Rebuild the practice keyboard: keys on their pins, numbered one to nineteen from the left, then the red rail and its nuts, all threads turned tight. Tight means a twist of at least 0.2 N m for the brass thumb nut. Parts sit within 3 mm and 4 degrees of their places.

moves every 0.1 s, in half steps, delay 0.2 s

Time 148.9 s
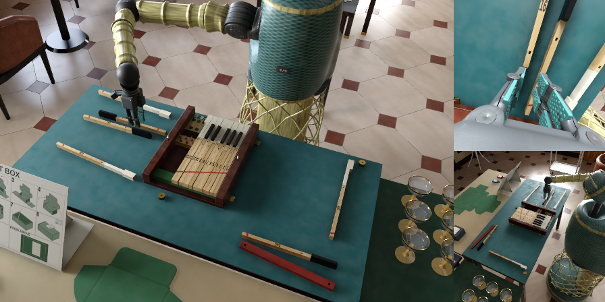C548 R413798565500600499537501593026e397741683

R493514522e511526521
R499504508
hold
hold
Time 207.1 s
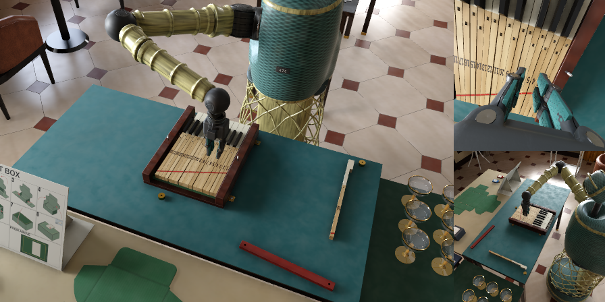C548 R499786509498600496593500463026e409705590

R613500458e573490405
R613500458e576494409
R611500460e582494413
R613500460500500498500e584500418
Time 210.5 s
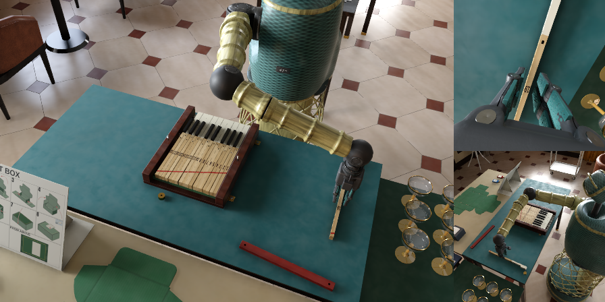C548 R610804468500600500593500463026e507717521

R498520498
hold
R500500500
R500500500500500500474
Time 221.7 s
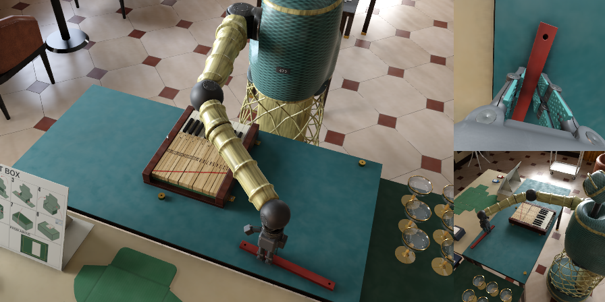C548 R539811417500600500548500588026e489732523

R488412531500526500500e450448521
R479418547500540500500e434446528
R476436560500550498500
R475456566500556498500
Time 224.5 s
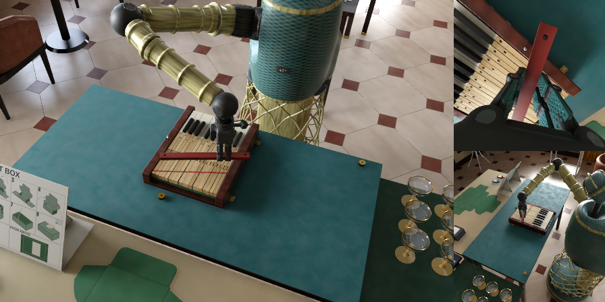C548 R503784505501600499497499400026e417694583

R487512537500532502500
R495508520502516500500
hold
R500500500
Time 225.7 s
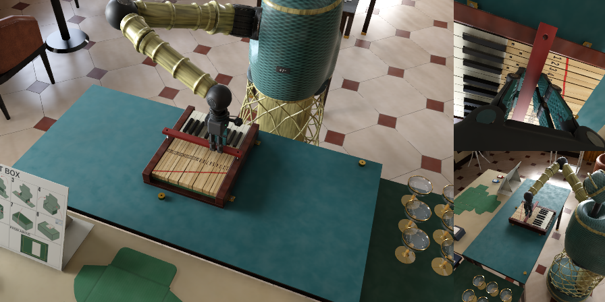C548 R499787518501600499463500407026e411695592

R502512500
R500514500
R500514500
R502508500
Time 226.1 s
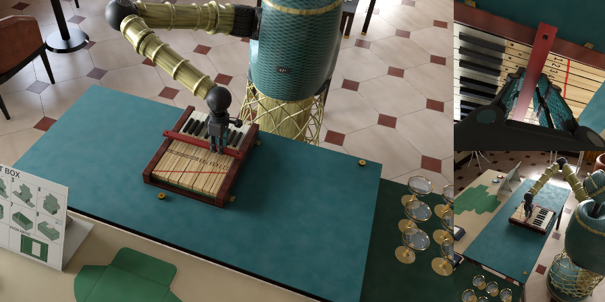C548 R499789517501600499463500407026e411695592

hold
hold
R500508500
R500516500e498514496
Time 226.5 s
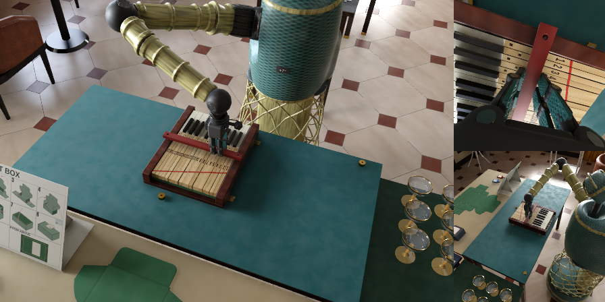C548 R499791518501600499463500407026e411696591

R500522500
R502520500500500500510
R502512500
hold
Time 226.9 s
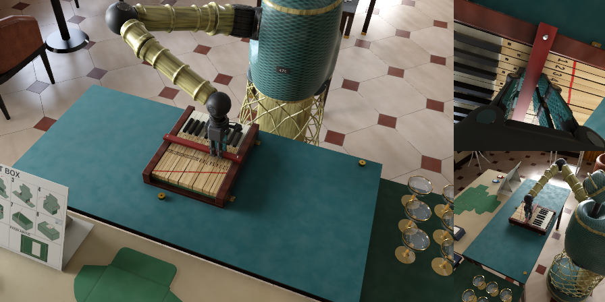C548 R499795518501600499463500407026e411698590

hold
R502494500500500500506
R504474500
R516454501500494500500e504478504
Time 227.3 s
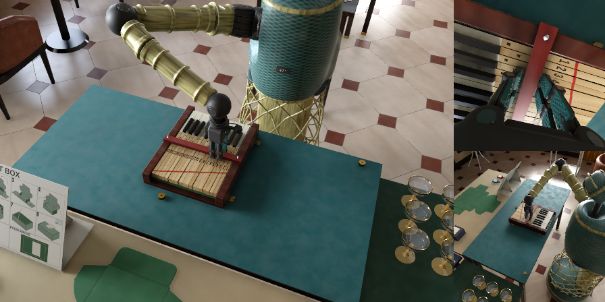C548 R499796518501600499463500407039e411699590

R550454501500478500500e520478477
R586466502500462502500e540476445
R612482502500452502500e558478420
R622492500500448500500e566482410
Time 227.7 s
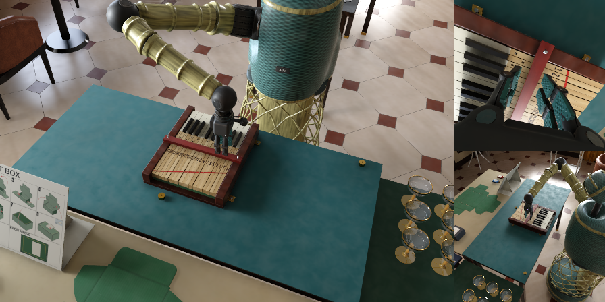C548 R510787518501600499478499402042e416694585

R628498503500444500500e575488405
R628500503500444500500e581494407
R628502503500444500500e586498410
R628500503502444500500e590500412
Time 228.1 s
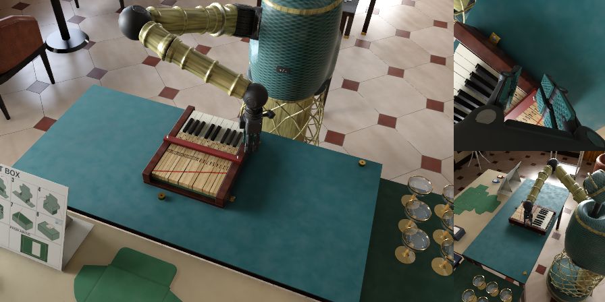C548 R537786519500600499519499402042e432690565

R626500503502444498500e598502417
R626500501500444498500e597502424
R628500501500444498500e603508427
R628500503500444500500e607512431
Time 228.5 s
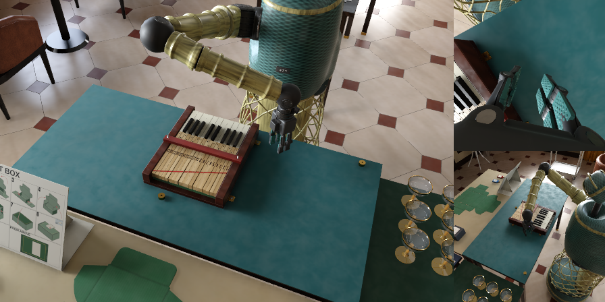C548 R561786520500600500553500415042e448690551

R628502503500444500500e609514437
R626502503500446498500e610516445
R626500503500446498500e612518452
R624502502500446498500e611522458
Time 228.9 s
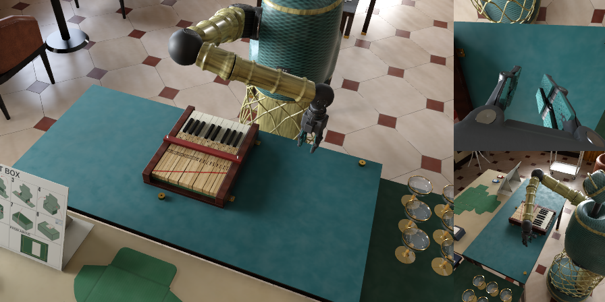C548 R589786521500600500583500445042e472692536

R622506502500446500500e609522463
R618510502500448500500e608526469
R612516504500452498500e604530475
R604526501500454498500e600538479
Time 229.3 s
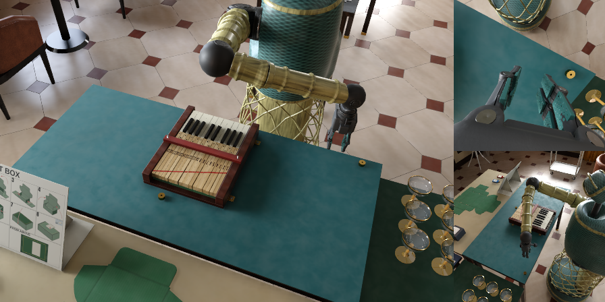C548 R619787521499600501599501487042e504698525

R592540500498460498500e589540484
R578554501498466498500e577546487
R548560499500478500500e551542491
R520554497500490500500e524534494
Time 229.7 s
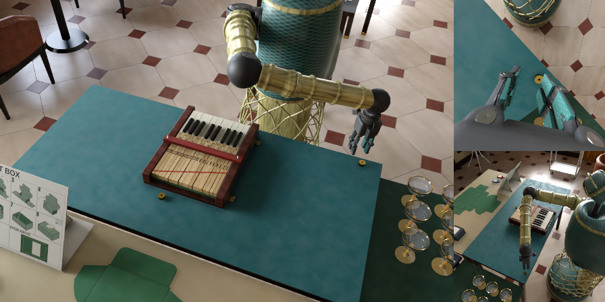C548 R637793522500600500599500515042e520704522

R504534498498498498500e506520496
Re498502500
R498502500
hold
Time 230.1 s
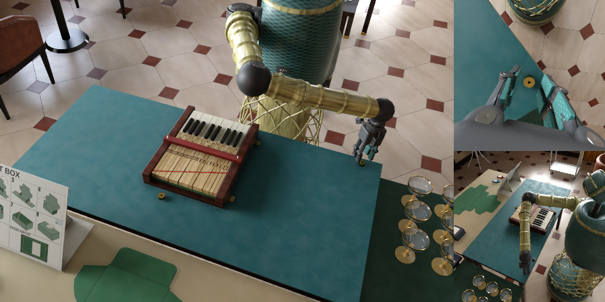C548 R642803522500600500597500523042e528711521

hold
hold
R505518492
R509536485
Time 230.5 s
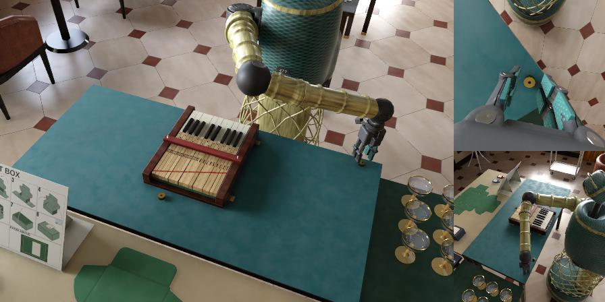C548 R642803522500600500597500523042e527711521

R507542486e510526497
R503536492e506526496
R500522498
hold
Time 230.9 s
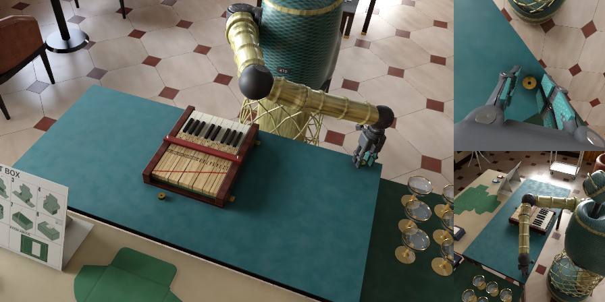C548 R643811519500600500597500522042e530716520

hold
R500504500500500502473
hold
hold
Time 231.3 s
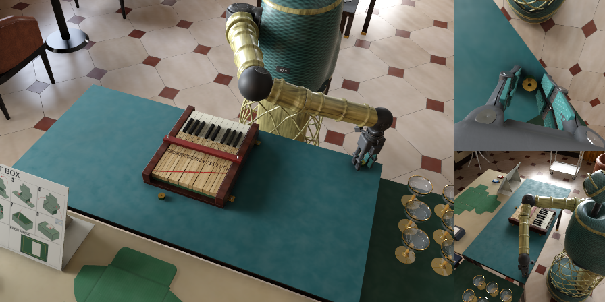C548 R643811519501600500597499522041e530716520

hold
R498504500500500500500
hold
hold
hold
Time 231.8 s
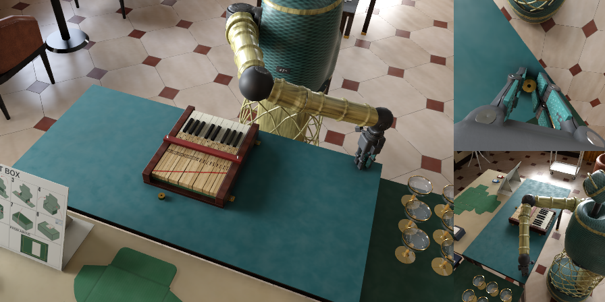C548 R644811520500600500597500523023e530716520

R498480500
R496452500500498500500e490474503
R484420501500492500500e472458506
R464404500500484500500e455454507
R436408496502472502500e427454509
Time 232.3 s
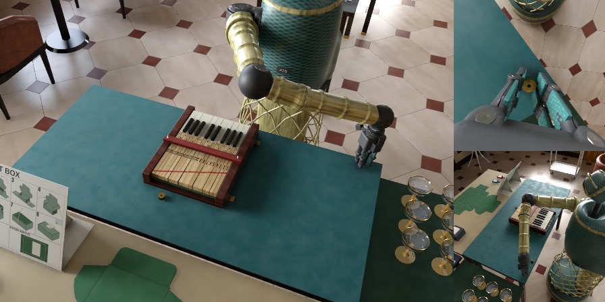C548 R643806519500600500597500523023e529713521

R412426496502460502500e407464512
R394446495502450500500e391480515
R382464494502446502500e380488520
R376478494502444502500e378500524
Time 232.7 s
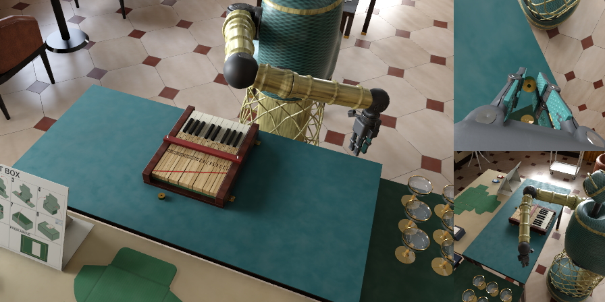C548 R628786519500600499589500546023e507703523

R376488494502444502500e382508528
R376494494502444502500e381510534
R376498494502442502500e379508542
R376500494502442502500e387512546
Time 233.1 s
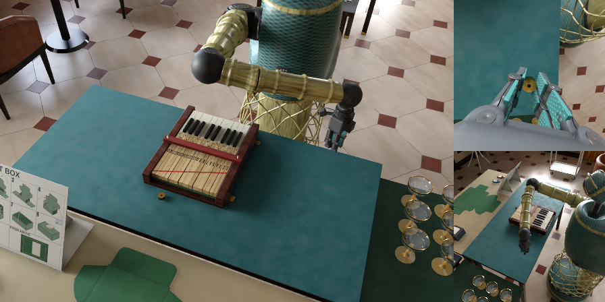C548 R601782517500600499562500579023e481704529

R374500493502444502500e384514554
R376500494502444500500e392516559
R378500494502444500500e393514565
R378500494502444502500e401514567
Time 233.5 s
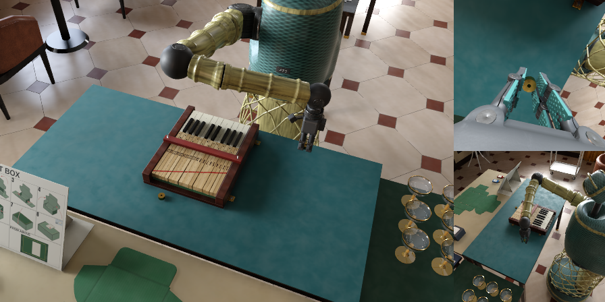C548 R578782515500600499529501596023e461706537

R382500494502446502500e409514570
R386502494502448502500e413516572
R390502494502450500500e421518573
R396504495502452500500e429516571
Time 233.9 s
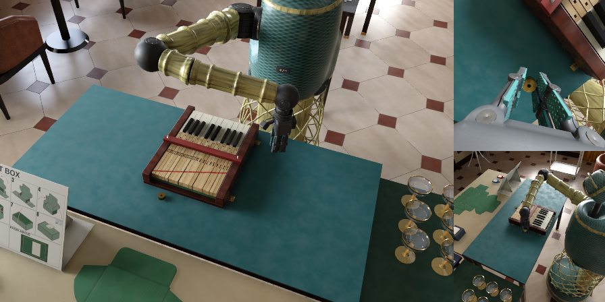C548 R552782514500600500487500599023e439709552

R406506496500456502500e441514564
R426510497500466502500e459514549
R450514497500476502500
R476510496
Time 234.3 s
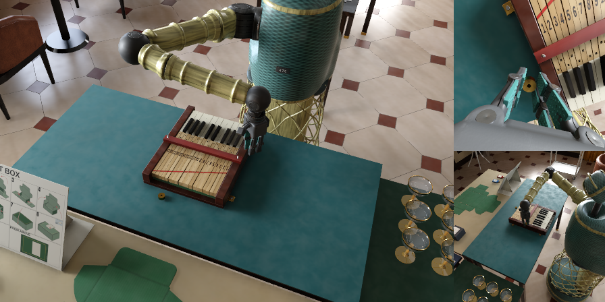C548 R527784512500600500450500587023e421714569

R494502500500496500500
hold
hold
R490502495
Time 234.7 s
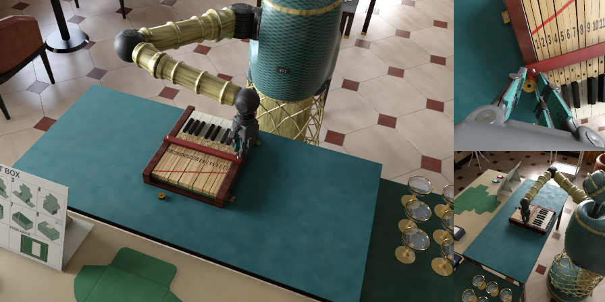C548 R522785512500600500443500582023e419715572

R481506491
R479508489
R481510491
R490510495
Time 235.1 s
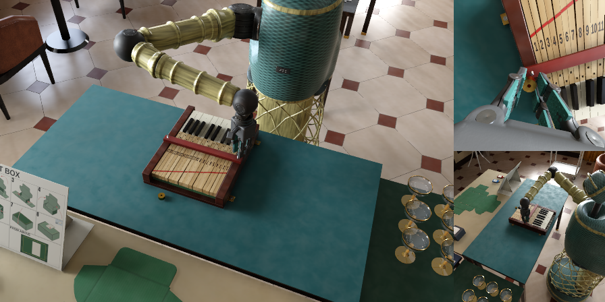C548 R520786511500600500443500582023e418715573

R498508498
R502506500
R502506502
R502506502e500510498
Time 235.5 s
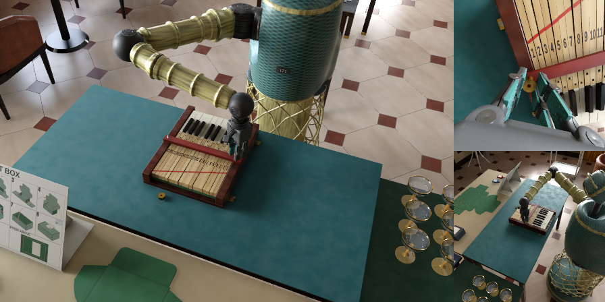C548 R517788510500600500443500582023e417716574

R502506500
hold
hold
hold
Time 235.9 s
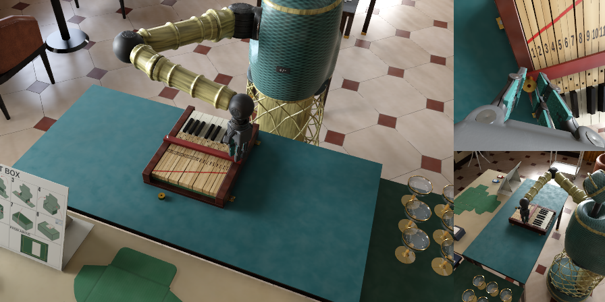C548 R517790510500600500443500582023e417717574

hold
R500506500
R500510500
R500512500
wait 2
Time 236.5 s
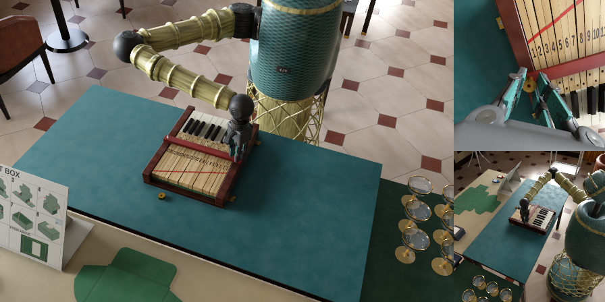C548 R517790510500600500443500582023e417717574

R502510502
R502508502
R502506502
R504504504
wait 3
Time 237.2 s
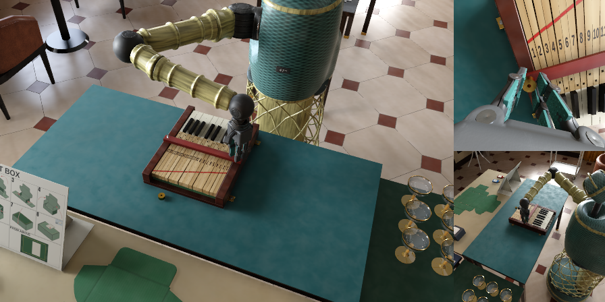C548 R518790510500600500443500582023e417717573

R500504500
R500506500
hold
hold
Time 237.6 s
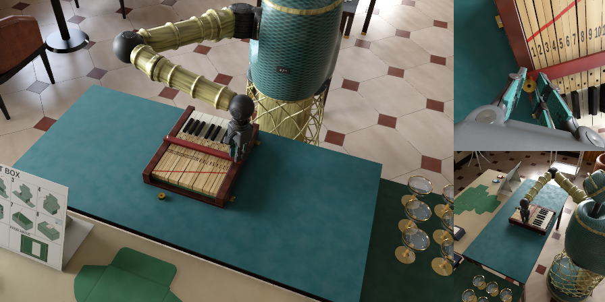C548 R518791510500600500443500582023e417717573

R502500500
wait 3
R500502500
R500504498
hold
